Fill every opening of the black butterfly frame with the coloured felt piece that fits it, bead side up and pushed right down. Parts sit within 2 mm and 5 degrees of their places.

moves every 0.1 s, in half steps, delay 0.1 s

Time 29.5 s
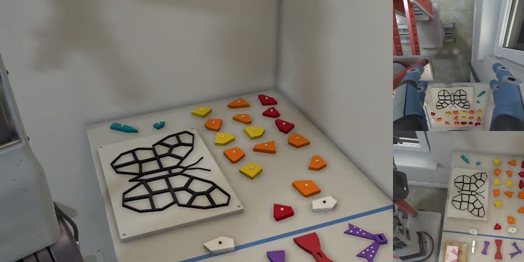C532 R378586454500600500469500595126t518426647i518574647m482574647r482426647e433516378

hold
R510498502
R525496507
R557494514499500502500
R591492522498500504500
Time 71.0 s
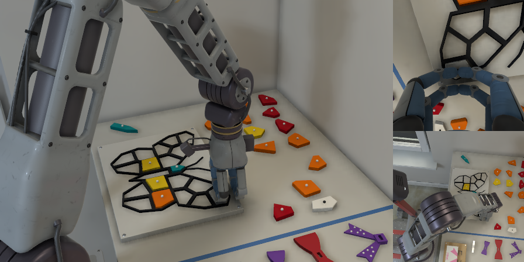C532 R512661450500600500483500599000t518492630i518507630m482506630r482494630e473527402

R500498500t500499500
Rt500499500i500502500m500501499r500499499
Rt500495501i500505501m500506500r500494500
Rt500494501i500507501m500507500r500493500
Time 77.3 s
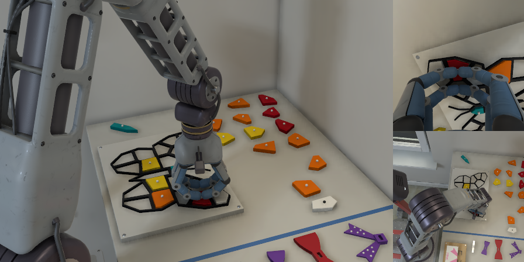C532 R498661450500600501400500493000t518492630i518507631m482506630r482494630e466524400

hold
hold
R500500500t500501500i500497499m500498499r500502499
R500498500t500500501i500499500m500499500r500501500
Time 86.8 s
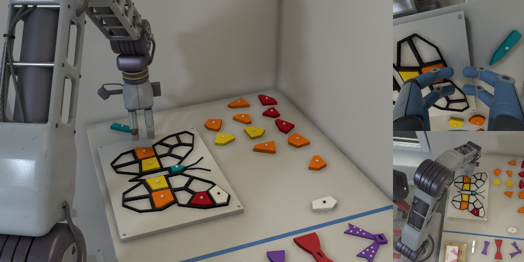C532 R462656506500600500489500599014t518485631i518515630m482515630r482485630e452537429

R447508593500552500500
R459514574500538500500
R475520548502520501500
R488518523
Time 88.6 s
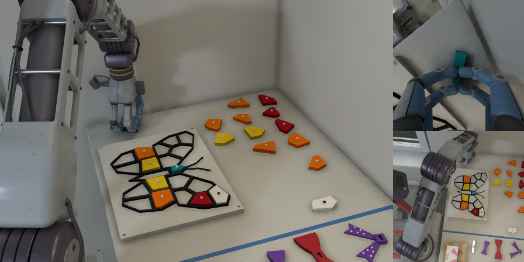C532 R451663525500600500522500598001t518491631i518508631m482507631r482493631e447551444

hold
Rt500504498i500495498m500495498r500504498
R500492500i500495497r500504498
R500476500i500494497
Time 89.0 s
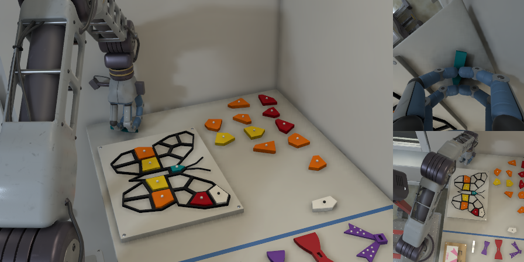C532 R451664525500600500521500598000t518492630i518508630m482506630r482494630e447551444

R506458485500512500500
R516448459500532500500
R523456438498554499500
R521476431498568499500
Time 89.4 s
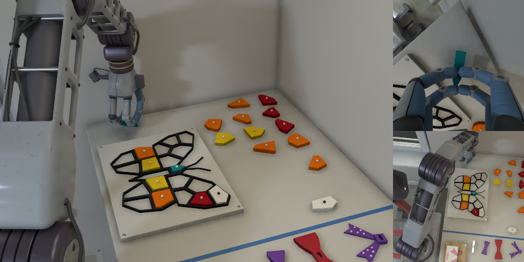C532 R453657521500600500531500595000t518492630i518508630m482506630r482494630e448546440

R520494433500578500500
R519498432500580500500
R518500434500582500500
R515500435498580499500
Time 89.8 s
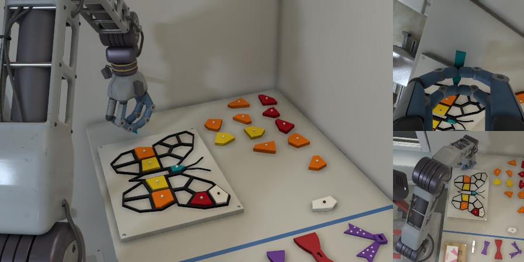C532 R457654507500600500573500568000t518492630i518508630m482506630r482494630e449537430

R514500436498580499500
R514500438500580500500
R513500440500582500500
R512500442500582500500
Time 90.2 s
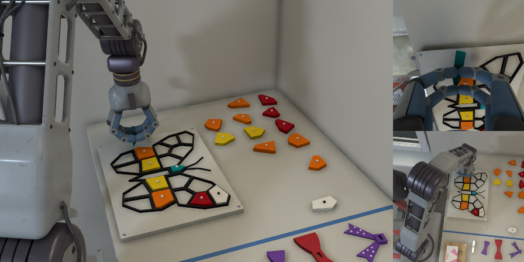C532 R460654495500600500598500519000t518492630i518508630m482506630r482494630e450532422

R513500445498582499500
R515500445498580499500
R514500447498580499500
R514498447500580500500
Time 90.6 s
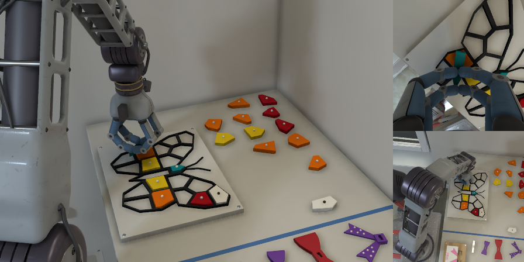C532 R463654483500600500593500463000t518492630i518508630m482506630r482494630e451528414

R517502446500578500500
R521506441500570500500
R521514446498552499500
R517520460498528499500
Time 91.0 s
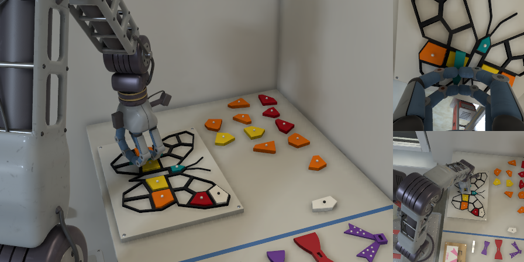C532 R466654472500600500562500421000t518492630i518508630m482506630r482494630e452524407

R510520478
hold
hold
R500500500
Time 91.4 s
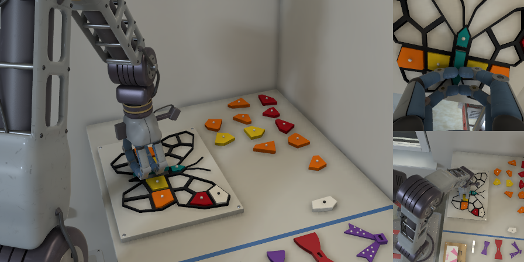C532 R469657467500600500551500414000t518492630i518508630m482506630r482494630e453524406

hold
R500500500502500501500
hold
R500500500
hold
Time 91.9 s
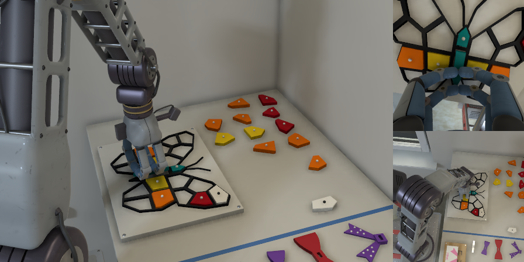C532 R469657466500600500551500414000t518492630i518508630m482506630r482494630e453524406

hold
R499504502500502500500
R498506504500504500500
R498510504500504500500
R499514502
R500516500
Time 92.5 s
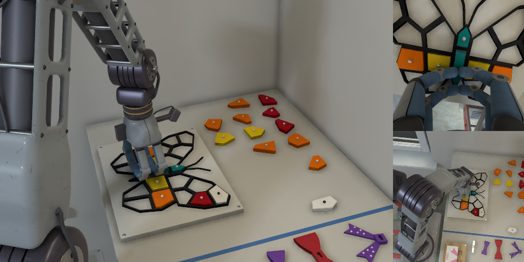C532 R468659467500600500550500413000t518492630i518508630m482506630r482494630e453524407

R501514498
hold
hold
hold
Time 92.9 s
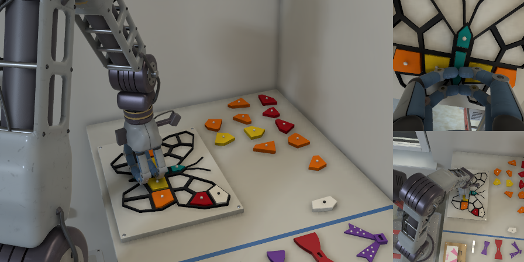C532 R468661467500600500549500413000t518492630i518508630m482506630r482494630e454525409

R500500500t500501500i500497499m500498499r500502499
R500498500t500499500i500499500m500499500r500501500
Ri500501500m500501500r500499500
Rt500499500
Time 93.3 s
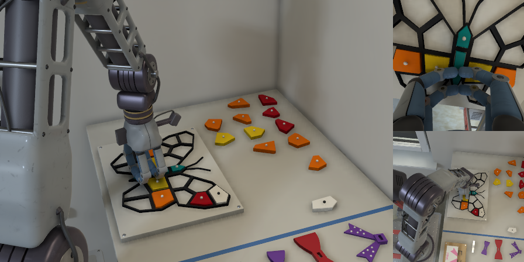C532 R468661467500600500549500413000t518492630i518508630m482506630r482493630e454525409

Rt500499500i500502500m500501500r500499500
Rt500498500i500502500m500501500r500499500
Rt500495500i500506500m500507500r500494500
Rt500495500m500507500r500493500
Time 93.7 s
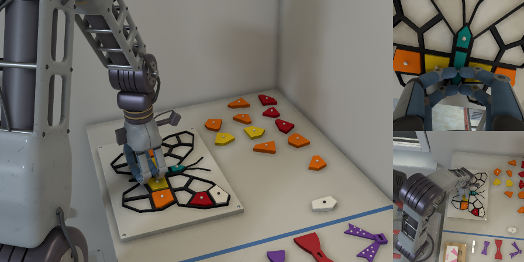C532 R468661467500600500549500413004t518490630i518510630m482508630r482492630e454525409

R500498500m500506500
R502498501
R506490507
R513480514
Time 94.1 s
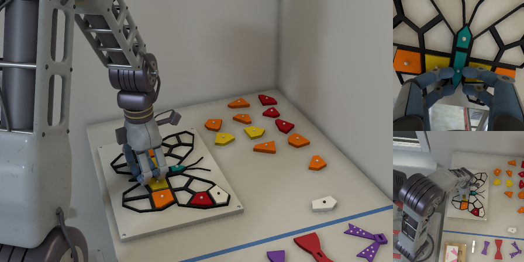C532 R469660467500600500549500413013t518485630i518514630m482514630r482485630e454525408

R537478531500482500500
R562484549500460500500
R579492560498442499500
R581496564500430500500
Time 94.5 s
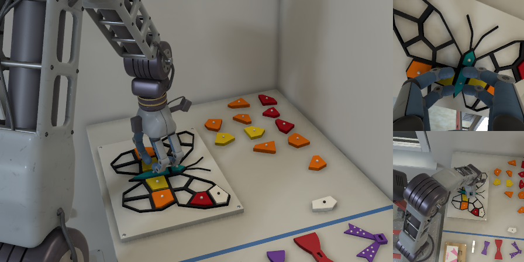C532 R477657474500600500564500423013t518485630i518514630m482515630r482485630e456526410

R584500562500424500500
R586502563500422500500
R585502565501422498500
R584502567503422499500
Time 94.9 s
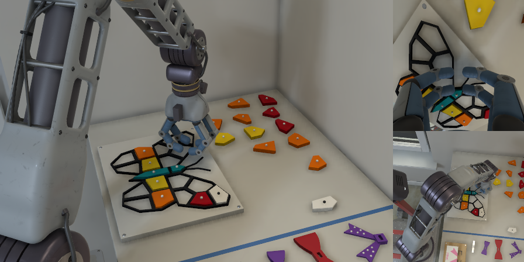C532 R494656487500600499594500465013t518485630i518514630m482515630r482485630e465533419

R583504566502430501500
R577510564500442500500
R557516549501462498500
R535518530501482498500
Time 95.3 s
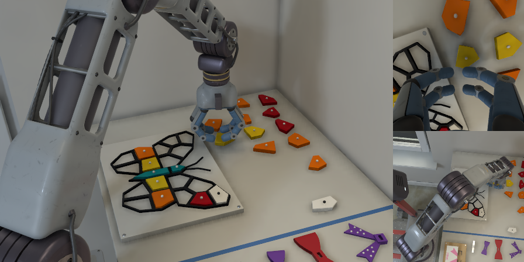C532 R510658500500600499600500509013t518485630i518515630m482515630r482485630e474542428

R513514514
R504508506
hold
hold
hold
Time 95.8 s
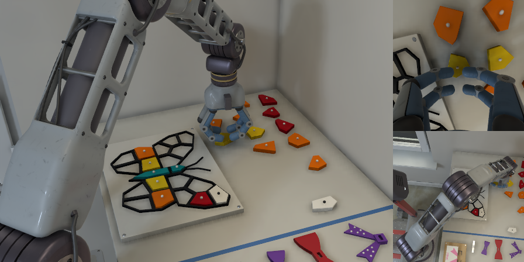C532 R513660503500600500599500513013t518485630i518515630m482515630r482485630e477547432

R500508500t500503500i500498500m500497500r500502500
R500516500t500506500i500496500m500495500r500505500
R500520500i500496500
R500518500i500495500m500495500r500505500
Rt500503500i500495500m500495500r500505500
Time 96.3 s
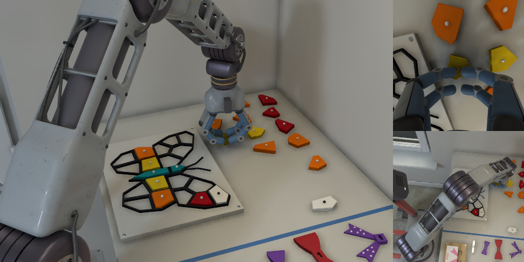C532 R513662503500600500599500513005t518490630i518512630m482511631r482489630e477548433

Ri500495500m500495500r500505500
Rt500498500i500498500m500496500r500505500
Rt500500499i500498499m500498499r500501499
Rt500502498i500495497m500496497r500504497
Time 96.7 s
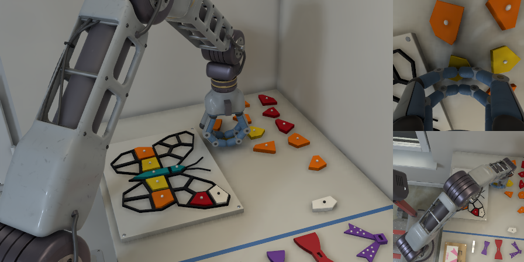C532 R513664503500600500599500513001t518491630i518508631m482507631r482493631e478548433

Rm500496496
Rt500503499m500495497
R500492500t500504498i500495497r500505497
R500474500
R490458483500496500500
R472448453500486500500
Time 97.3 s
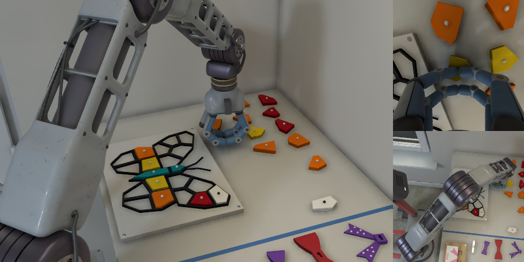C532 R513662503500600500599500513000t518491630i518508630m482506630r482494630e477547432

R454456419500476500500
R444476397500468500500
R438494386499462502500
R434500385499460502500
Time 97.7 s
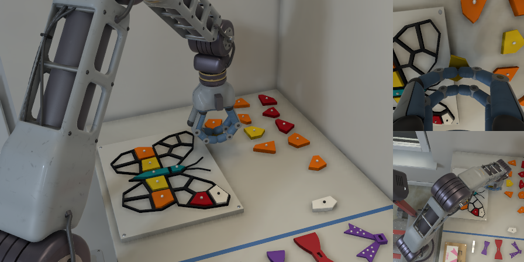C532 R506654489500600500596499528000t518492630i518508630m482506630r482494630e471535421

R437502390500462500500
R442508397498468499500
R455514417497478501500
R470520448
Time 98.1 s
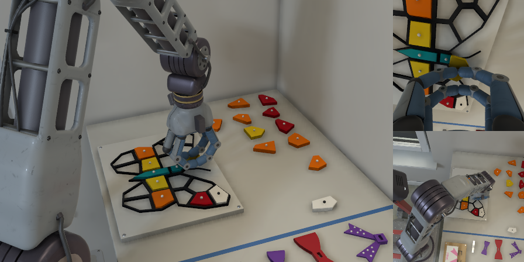C532 R493654467501600501586499551000t518492630i518508630m482506630r482494630e463525406

R484518476499496502500
R495510491
R499502497500500500500
hold
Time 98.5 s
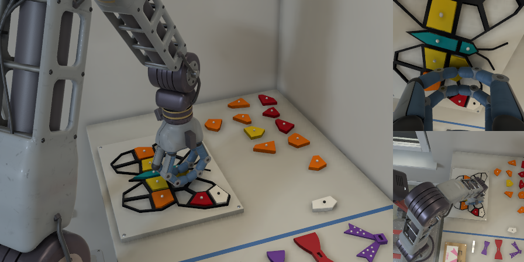C532 R489657460500600500583500556000t518492630i518508630m482506630r482494630e461524403

hold
hold
R500504500
R500508500
R500512500
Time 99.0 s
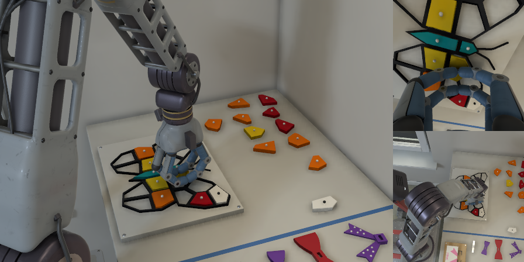C532 R489658459500600500583500556000t518492630i518508630m482506630r482494630e461524403

R500514500
R500514500
R500512500
R500508500
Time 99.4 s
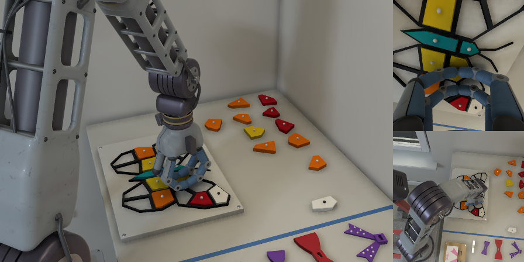C532 R489661459500600500583500556000t518492630i518508630m482506630r482494630e462525405

hold
hold
R500500500t500501500i500497499m500497499r500502499
R500498500t500500501i500499500m500499500r500501500
Rt500499500i500501500m500501500r500499500
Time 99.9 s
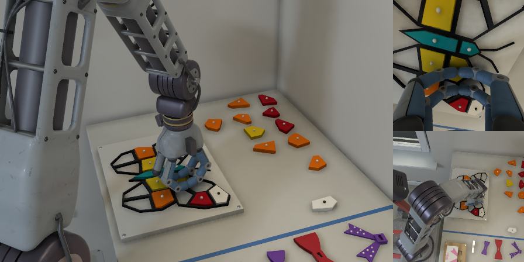C532 R489661459500600500583500556000t518492629i518508630m482506630r482494630e463525406

hold
Rt500498500i500502500m500501500r500499500
Rt500496500i500504500m500505500r500496500
Rt500494500i500506500m500508500r500493500
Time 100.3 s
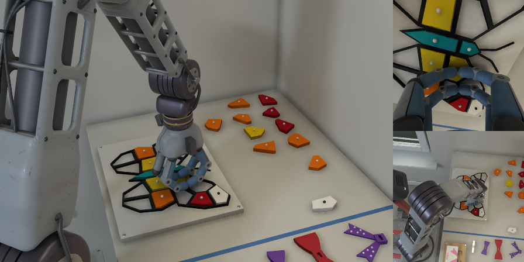C532 R489661459500600500583500556002t518491630i518509630m482507630r482492630e462525405

Rt500496500
Rt500498501i500504501
R502498501t500499501
R507488505
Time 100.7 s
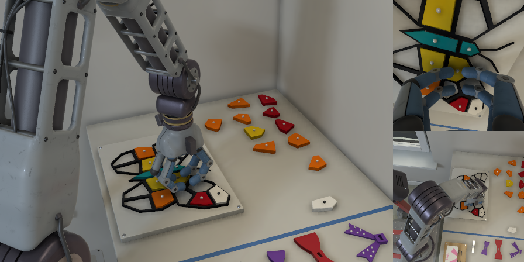C532 R489661459500600500583500556013t518486630i518514630m482514630r482486630e462525405

R519478512
R546476529
R573484547500502500500
R592494559
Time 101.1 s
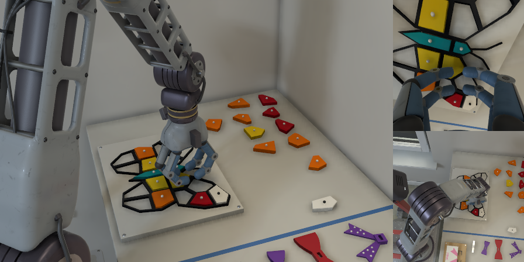C532 R493657462500600500583500555014t518485631i518515631m482515630r482485630e464525405

R598498562
R601500563
R599500563
R601502563501502498500
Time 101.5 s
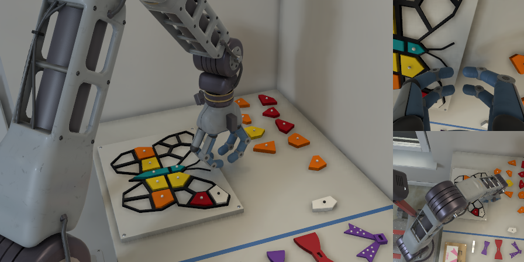C532 R512656474500600500584500555014t518485631i518515631m482515630r482485630e474532414

R599502563
R592506559
R582510553
R558516538
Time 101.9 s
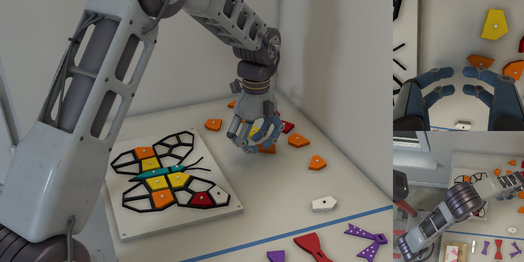C532 R532657487500600500584500554014t518485631i518515631m482515630r482485630e485543422

R534520521
R514512508
R504506502500500500500
hold
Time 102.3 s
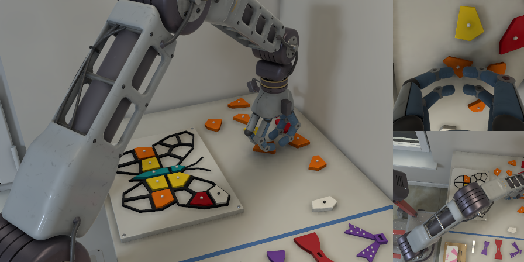C532 R540660492500600500584500554014t518485631i518515631m482515630r482485630e491550427

hold
R500500500
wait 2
R500508500t500504500i500496500m500497500r500503500
R500516500t500506500i500495500m500495500r500504500
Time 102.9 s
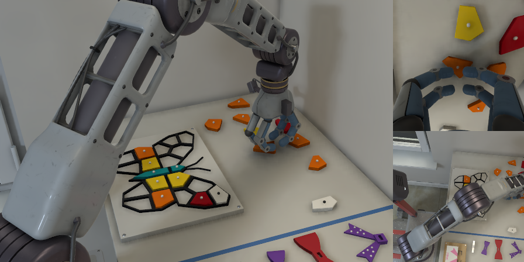C532 R540660492500600500584500554014t518485631i518515631m482515630r482485630e491550427

R500520500i500495500r500504500
R500516500t500504500i500495500m500495500r500504500
R500510500t500503500i500495500m500495500r500504500
Rt500503500i500495500m500495500r500504500
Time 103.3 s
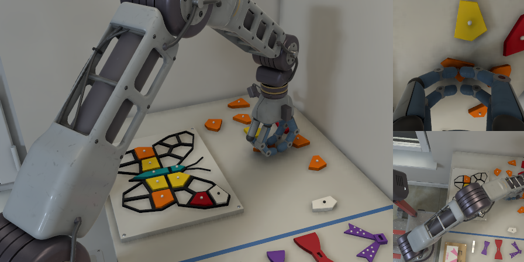C532 R540663492500600500584500554002t518491631i518509631m482509631r482490630e491551428

Rt500499500i500500499m500495500r500504500
Rt500500499i500498499m500499500r500500501
Rt500502498i500495497m500497498r500503498
Rt500504498i500494497m500496497r500504497
Rm500496497
R500492500i500493497m500495497r500505497
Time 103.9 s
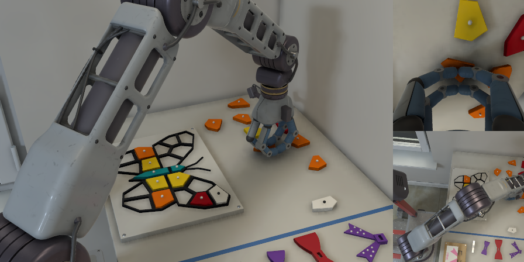C532 R540664492500600500584500554000t518492630i518508631m482506630r482493630e491552428

R500478500
R485460494
R459448478500496500500
R428454460500488500500
